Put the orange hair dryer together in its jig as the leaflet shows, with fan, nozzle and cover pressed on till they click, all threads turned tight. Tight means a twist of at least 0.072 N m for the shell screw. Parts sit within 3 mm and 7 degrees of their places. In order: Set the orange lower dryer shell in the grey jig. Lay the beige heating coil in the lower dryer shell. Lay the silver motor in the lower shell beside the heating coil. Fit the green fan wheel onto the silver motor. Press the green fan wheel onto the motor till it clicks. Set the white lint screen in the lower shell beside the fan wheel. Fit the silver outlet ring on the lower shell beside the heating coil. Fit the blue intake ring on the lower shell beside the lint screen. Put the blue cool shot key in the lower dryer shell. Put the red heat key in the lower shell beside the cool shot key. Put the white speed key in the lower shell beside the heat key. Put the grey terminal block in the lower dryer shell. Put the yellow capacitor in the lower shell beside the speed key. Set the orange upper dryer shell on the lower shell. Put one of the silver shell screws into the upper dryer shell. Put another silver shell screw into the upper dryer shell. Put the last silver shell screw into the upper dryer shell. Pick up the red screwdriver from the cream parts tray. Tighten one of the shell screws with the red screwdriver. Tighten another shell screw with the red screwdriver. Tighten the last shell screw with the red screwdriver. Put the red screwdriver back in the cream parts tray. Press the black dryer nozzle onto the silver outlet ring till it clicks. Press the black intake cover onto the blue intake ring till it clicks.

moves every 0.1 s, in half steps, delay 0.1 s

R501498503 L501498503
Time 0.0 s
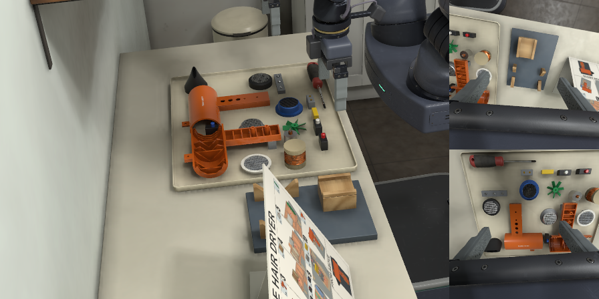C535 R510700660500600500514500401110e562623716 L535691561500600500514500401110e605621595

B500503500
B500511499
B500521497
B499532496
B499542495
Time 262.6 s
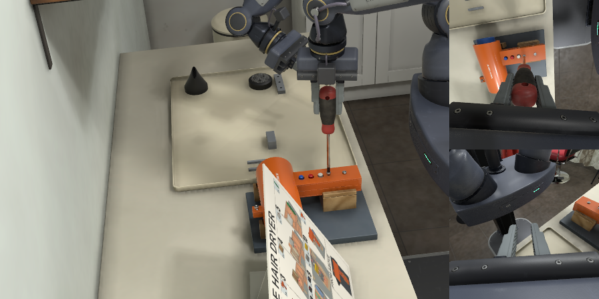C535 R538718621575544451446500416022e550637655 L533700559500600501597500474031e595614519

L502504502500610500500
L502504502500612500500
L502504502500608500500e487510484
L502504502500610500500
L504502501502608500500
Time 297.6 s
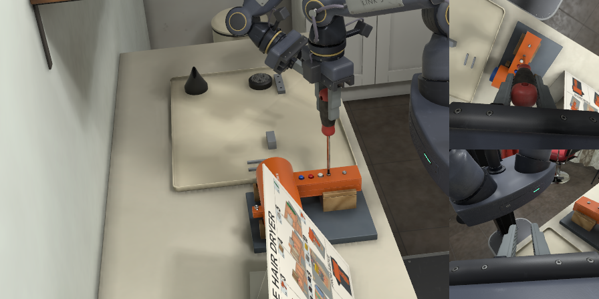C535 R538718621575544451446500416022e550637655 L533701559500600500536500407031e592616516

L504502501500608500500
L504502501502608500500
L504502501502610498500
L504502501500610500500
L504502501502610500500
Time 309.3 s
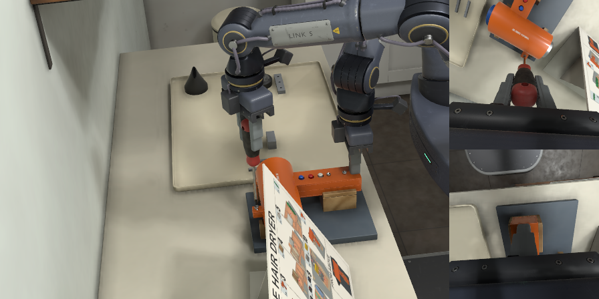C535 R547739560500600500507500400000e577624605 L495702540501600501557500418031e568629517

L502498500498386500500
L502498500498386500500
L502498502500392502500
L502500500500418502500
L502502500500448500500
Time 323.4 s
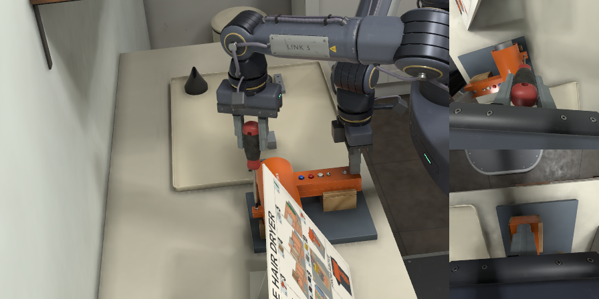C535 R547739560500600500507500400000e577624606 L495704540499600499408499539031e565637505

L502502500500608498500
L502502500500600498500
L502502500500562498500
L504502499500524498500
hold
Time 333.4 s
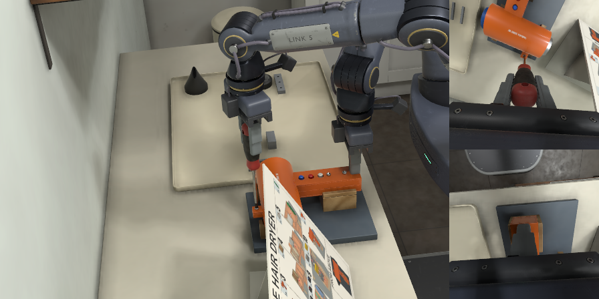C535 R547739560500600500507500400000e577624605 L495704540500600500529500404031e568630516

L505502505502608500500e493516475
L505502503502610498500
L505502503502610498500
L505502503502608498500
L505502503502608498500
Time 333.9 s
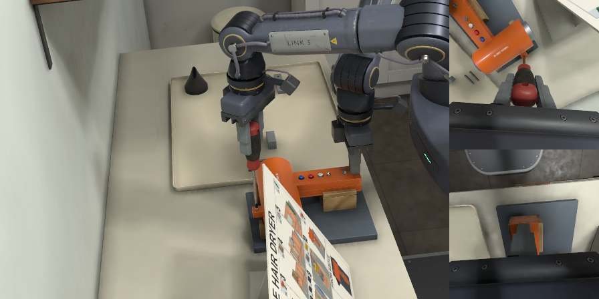C535 R547739560500600500507500400000e577624605 L495704540500600499436499423031e567633511

L504502501502608498500
L506502501502606498500e491520477
L506502501502610498500
L504502501500608498500
L504502501500608498500
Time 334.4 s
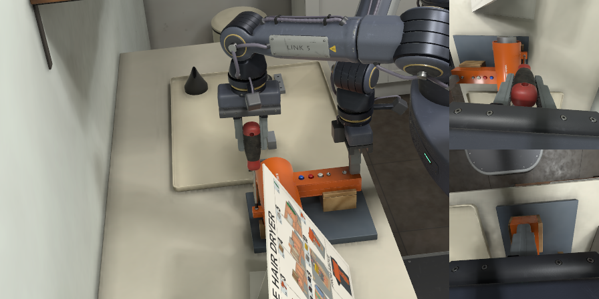C535 R547739560500600500507500400000e577624605 L495705540499600499400499510031e566637506

L504502501500608498500
L504502499500608498500e490526482
L502502500500608498500
L502502500500600498500
L502502500500566498500
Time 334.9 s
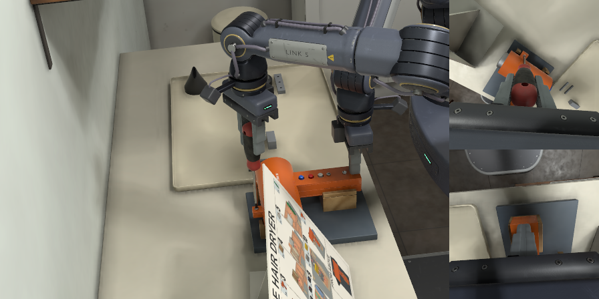C535 R547739560500600500507500400000e577624606 L495705539499600500453500588031e564641501

hold
hold
hold
L504494501
L504486501500494498500
L504486501500456498500
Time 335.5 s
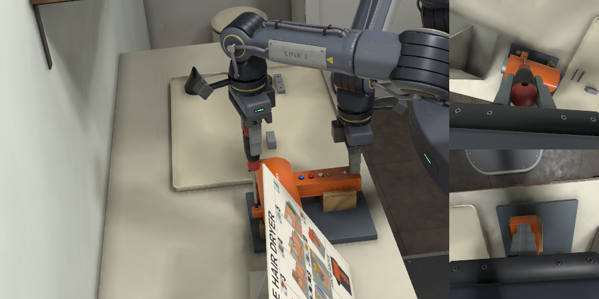C535 R547739560500600500507500400000e577624606 L495704539499600500470500595031e564642500

L503492504500412500500
L501498504500392500500e503486514
L501498504500388500500
L502498502500388500500
L503496504498388500500
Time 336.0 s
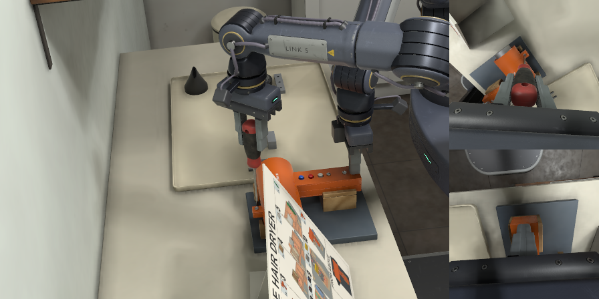C535 R547739560500600500507500400000e577624605 L495703539500600500414500550031e565639504

L501498504498388500500
L501498504500386500500e501490514
L502498502500386500500
L500498502500388500500
L499498504500386500500
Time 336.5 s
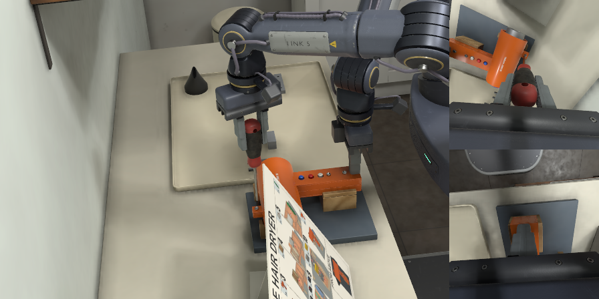C535 R547739560500600500507500400000e577624605 L496703540501600500412500452031e566635508

L501498504500388500500
L500498502500386500500
L500498502500388500500e503492514
L500498500500386500500
L500498500500386500500
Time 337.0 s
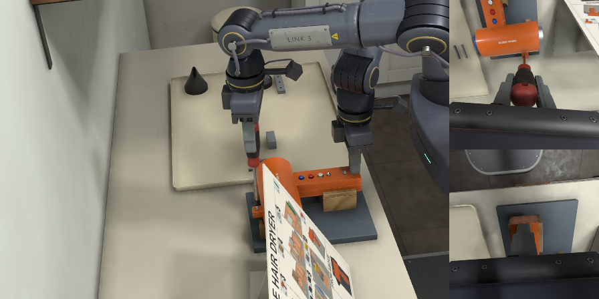C535 R547739560500600500507500400000e577624605 L495703540501600501497501400031e567631513

L500496502500386500500
L502498500498388500500
L502498500498390500500
L502498500500388500500e503494514
L500498502500388500500
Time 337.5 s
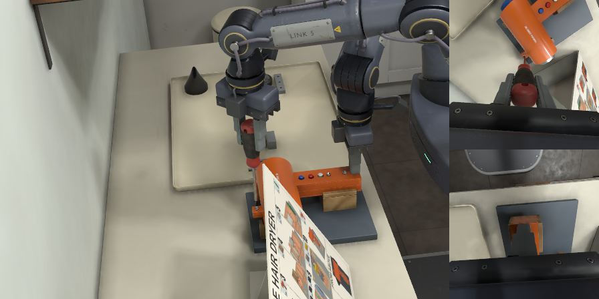C535 R547739560500600500507500400000e577624605 L495703540500600500585500447031e569628519

L502498500500392500500
L502500502500418502500
L502504502500446502500
L502506502500474500500
L502508502
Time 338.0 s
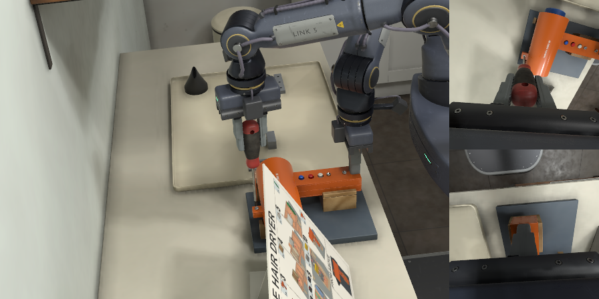C535 R547739560500600500507500400000e577624605 L495704539499600501597500526031e570626522

hold
hold
hold
L502502502500544500500
L501502504500588500500
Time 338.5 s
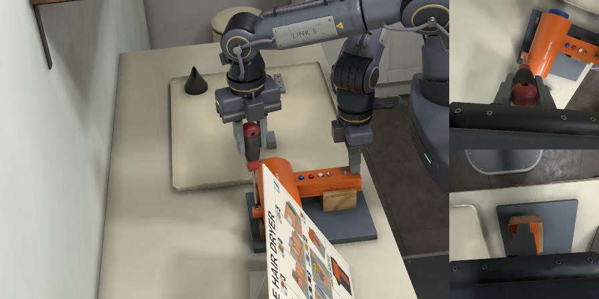C535 R547739560500600500507500400000e577624605 L495705539500600500596500529031e569626523

L501502504502604500500
L501502504502606500500
L503502504502610500500e492514473
L503502504502608500500
L503502504502608500500
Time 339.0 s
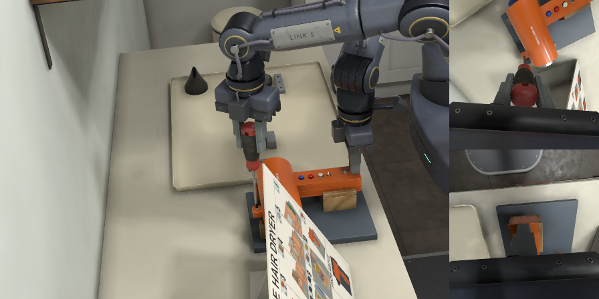C535 R547739560500600500507500400000e577624605 L495705540500600500583500444031e568629518

L503502505502608500500
L503502505502610500500
L505502503502610500500
L505502503502608500500
L505502503502608498500e491520477
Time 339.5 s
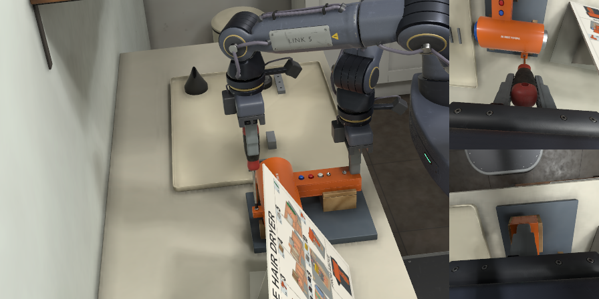C535 R547739560500600500507500400000e577624605 L495705540500600499500499400031e567631513

L505502503502608498500
L505502503502608498500
L505502503502606498500
L504502501502604498500
L504500501502582498500
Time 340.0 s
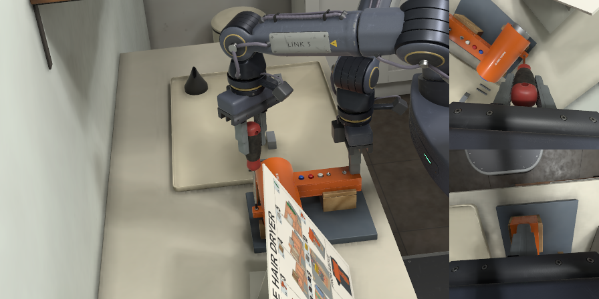C535 R547739560500600500507500400000e577624606 L495705540500600499417499444031e566634509

R502498502 L502498502500476500500
hold
hold
hold
hold
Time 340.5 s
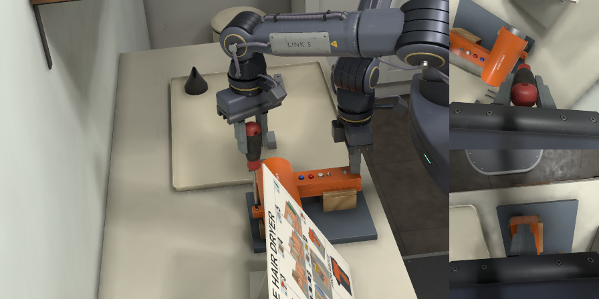C535 R547739560500600500507500400000e577624606 L495705540499600499413499451031e566634509

L503500504500510498500
L503502504500520498500
R500500502 L503502504502516498500
hold
hold
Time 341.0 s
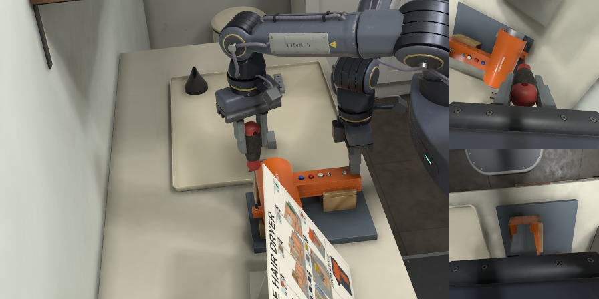C535 R547739560500600500507500400000e577624606 L495705540500600499409500459031e566635508

hold
L505502503502518500500
L505502503502534500500
L505502503502526498500
L503502504
hold
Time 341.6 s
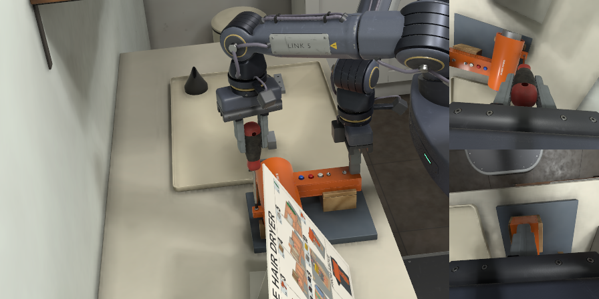C535 R547739560500600500507500400000e577624606 L495705540499600499404499473031e566635508

hold
L505502503500500498500
L505502503500496498500
hold
hold
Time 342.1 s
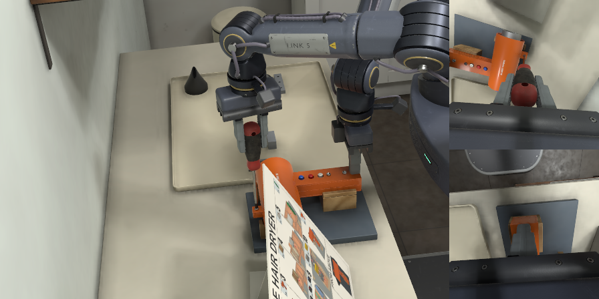C535 R547739560500600500507500400000e577624606 L495705540500600499404499472031e566635508

R501476504500500498500 L503494504502502498500
R502456508499502496500 L503486504502504498500
R501456516500508490500 L505478503
R502470528502512481500 L502478502500498500500
R500480537501514473500 L500486502498470502500
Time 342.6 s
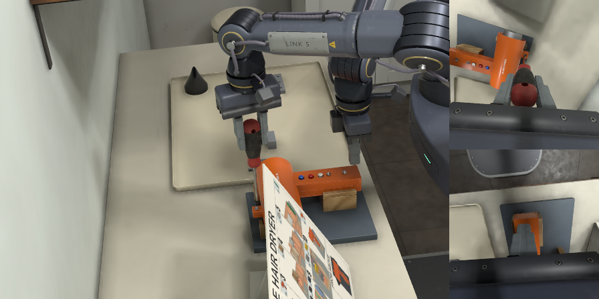C535 R547733562504600500505499400000e578622610 L495703540501600500404501473031e566635508

R496486542500516469522 L500494502498440500500e501496506
R497486546497520468500 L503498504500424500500
R499486545497520466500 L500498502500424500500
R499486545497518466500 L500498502500422500500
R497486544495518466500 L500494502500426500500
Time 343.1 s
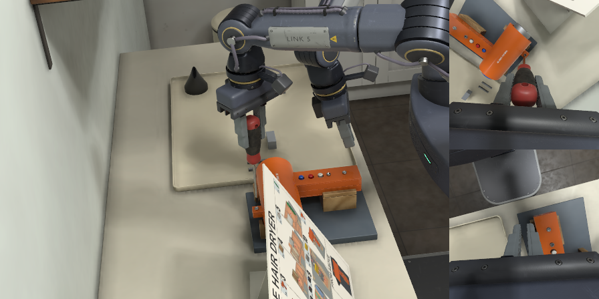C535 R546729572531595496489499401016e568623620 L495701540501600499428500430031e567633510

R496486542493520467500 L503480504500456500500
R496486542493520467500 L507464505500484502500
R496486542491520467500 L515460513501498504500
R496484542490518469500 L526466525501502506500
R496484540490518469500 L539474539504504507500
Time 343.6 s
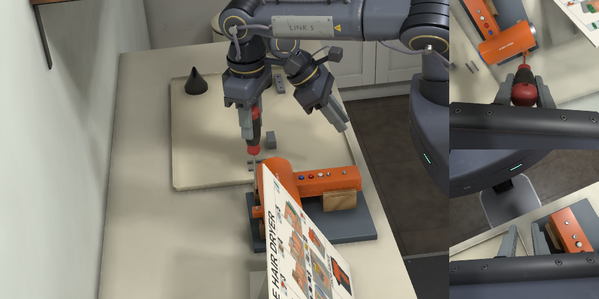C535 R544725583557581482471500404022e559627631 L496695541500600500457500410031e569630512

R496484540490520469500 L551480551506504509500
R494484540488520470500 L564490560507504513500
R492482540486518470500 L569496567507504515500
R494482538486518472500 L574502572509504514500
R495484534487516476500 L572508571509504514500
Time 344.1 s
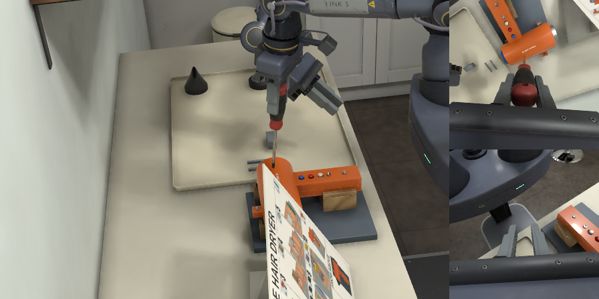C535 R542720594572559463454500411022e552633642 L510692555489599505454500411031e583621512

R495488526490512482500 L572516569509506514500
R495492517491508486500 L572524569509506512500
R499496506 L569526565509504512500
L572528569509504514500
L569528567509506514500
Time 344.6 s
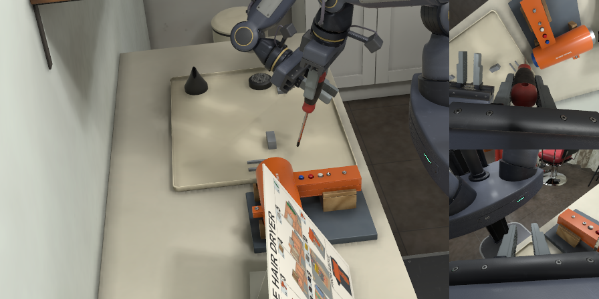C535 R541718600575544451445500416022e549637648 L529697574477596514450500413031e595616513

L569530567509506512500e506496511
L564526562508504511500e499496513
L559524555506504511500
L545516542506502509500
L532510528505502505500
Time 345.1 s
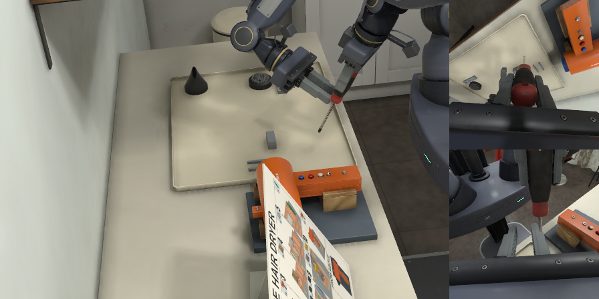C535 R541718600575544451446500416022e549637648 L546704591466592522447500416031e598614517

L517504513
hold
L502500500
hold
R504500499
R513506495502498498500
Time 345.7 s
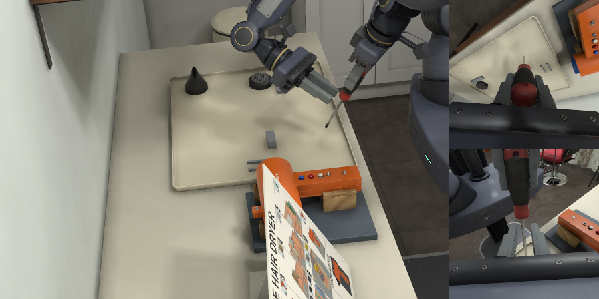C535 R541718600575544451446500416022e549637648 L550706595464590524446501416031e598613519

R522510489504496497500
R526512486
R524510489
R515506493
hold
